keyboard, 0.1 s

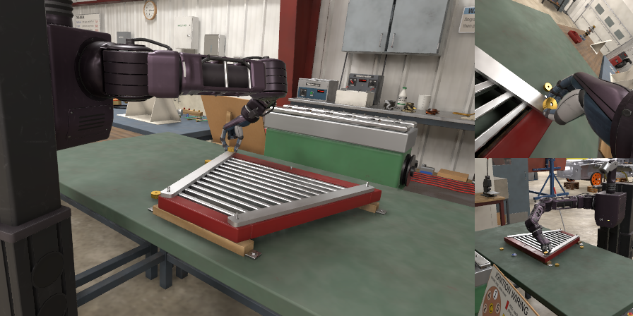R -2 262 1067, 1 100 0, -93 1 37, 17, tips 13 24 104, 21 53 105, 5 54 104, -8 33 52, -17 33 47. Base. Camera 335, 2 27 96, 100 -7 0

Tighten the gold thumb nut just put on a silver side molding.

> x15 ring 0 0 -1
